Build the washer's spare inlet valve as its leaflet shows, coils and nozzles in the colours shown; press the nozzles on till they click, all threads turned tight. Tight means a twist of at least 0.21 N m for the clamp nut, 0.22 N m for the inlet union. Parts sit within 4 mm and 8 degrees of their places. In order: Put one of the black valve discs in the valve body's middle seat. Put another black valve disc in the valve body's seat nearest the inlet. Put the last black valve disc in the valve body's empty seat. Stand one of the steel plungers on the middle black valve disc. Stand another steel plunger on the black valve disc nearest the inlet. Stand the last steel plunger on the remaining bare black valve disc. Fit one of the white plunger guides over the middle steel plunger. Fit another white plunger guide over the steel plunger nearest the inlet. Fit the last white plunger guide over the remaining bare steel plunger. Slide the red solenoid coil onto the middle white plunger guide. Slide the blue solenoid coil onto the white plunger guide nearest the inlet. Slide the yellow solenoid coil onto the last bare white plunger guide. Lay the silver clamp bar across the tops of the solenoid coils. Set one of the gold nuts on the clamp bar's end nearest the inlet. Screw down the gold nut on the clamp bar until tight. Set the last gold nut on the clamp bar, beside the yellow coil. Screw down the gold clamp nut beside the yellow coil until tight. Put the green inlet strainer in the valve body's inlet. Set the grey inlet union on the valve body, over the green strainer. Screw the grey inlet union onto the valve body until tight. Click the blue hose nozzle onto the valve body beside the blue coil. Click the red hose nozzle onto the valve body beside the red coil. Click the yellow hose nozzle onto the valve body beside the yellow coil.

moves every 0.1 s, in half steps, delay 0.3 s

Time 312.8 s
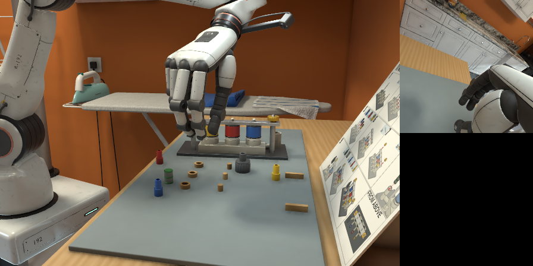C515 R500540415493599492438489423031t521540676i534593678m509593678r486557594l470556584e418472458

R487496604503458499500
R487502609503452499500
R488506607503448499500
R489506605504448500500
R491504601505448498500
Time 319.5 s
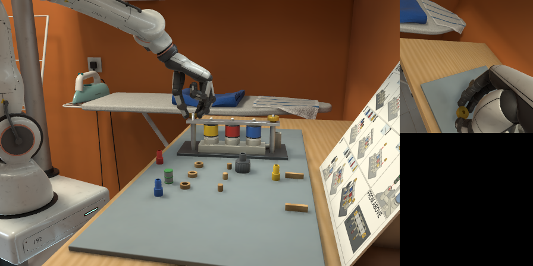C515 R494558533500600500594500534021t521545676i534587679m509586678r486558583l470558575e384466459

R502478448500468500500
R501476450499466502500
R501474445499464502500
R503474442499462502500
R501474435499458502500
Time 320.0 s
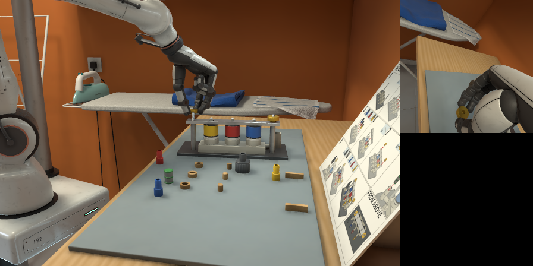C515 R494552519501600500579500561021t521545676i534587679m509586678r486560580l469559572e377467456

R502470428499456502500
R501468421499454502500
R501472421499458502500
R501480430498468504500
R501490445498478504500
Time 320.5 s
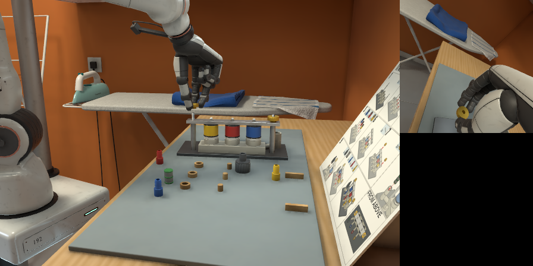C515 R495543500502600501546499589021t521545676i534587679m509586678r486560580l469559572e381466460

R501500465497486505500
R498504479496492505500
R498504490497496503500
R498502495
hold
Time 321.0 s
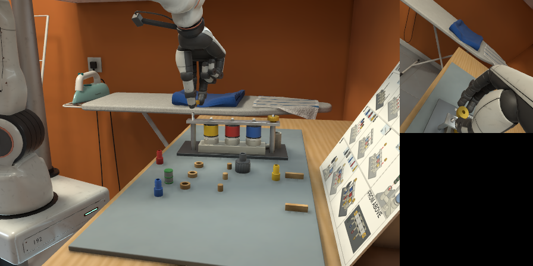C515 R495540488501600501529498596021t521545676i534587679m509586678r486560580l469559572e387466460

hold
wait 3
R496498500
hold
hold
hold
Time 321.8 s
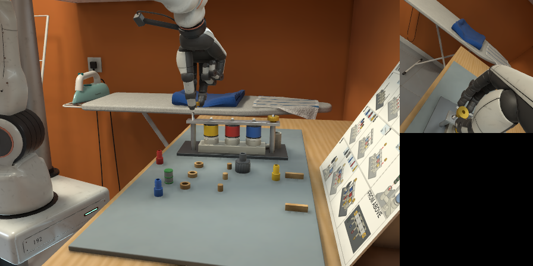C515 R495541487500600500528500596021t521545676i534587679m509586678r486560580l469559572e388466460

R498504495506500501500
R497510492514500502500
R498514490516500503500
R500514491516500503500
R500516496
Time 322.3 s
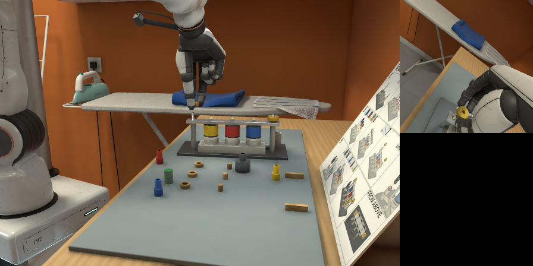C515 R495541487500600502527498596021t521545676i534587679m509586678r486560580l469559572e388466460

R498520499
R498522499
R498520499
R498512499
hold
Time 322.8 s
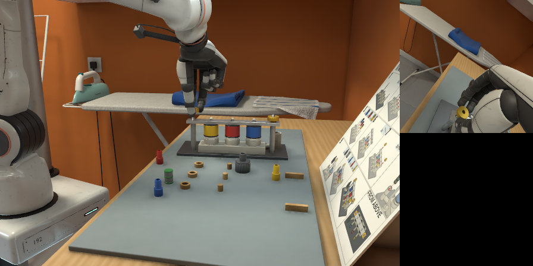C515 R495546486498599512528489595021t521545676i534587679m509586678r486560580l469559572e391466460

hold
R498502499500526500500t502514496i498492497m500495498r499501499
R496500498500552500500t502515496m500494498
R495498497501562498500
R496500500501562498500
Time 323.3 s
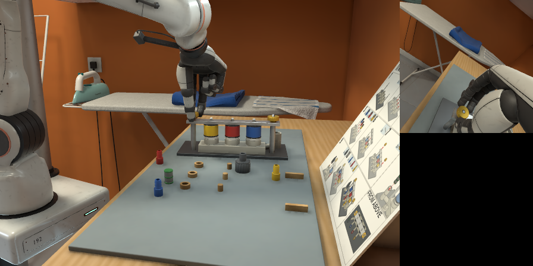C515 R495548486498599512530489595021t521545676i534587679m509586678r486560580l469559572e392466459

R496500500499562497500
R496498500499560497500
R496500500499552497500
R497500501499546497500
R497500501499542497500
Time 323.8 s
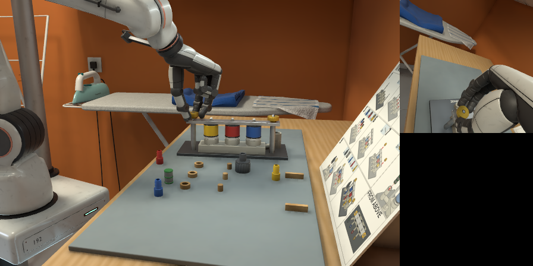C515 R494548486504599511576490564020t521545676i534588678m509586678r485561579l469559572e371467462

R497500501499540497500
R497500501499536497500
R497500501500534500500
R500502500500534500500
R500502500498534499500
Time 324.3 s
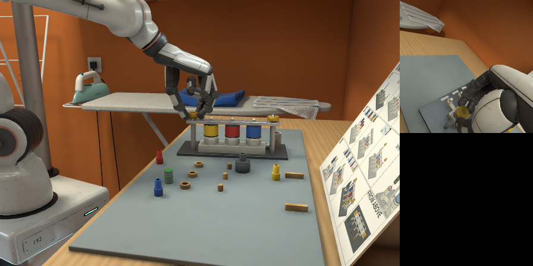C515 R494548486509599508596489524020t521545676i534587678m509586678r485561579l469559572e356471457

R499500502498534499500
R499500502498534499500
R500500500498526499500
hold
R501500498500502500500
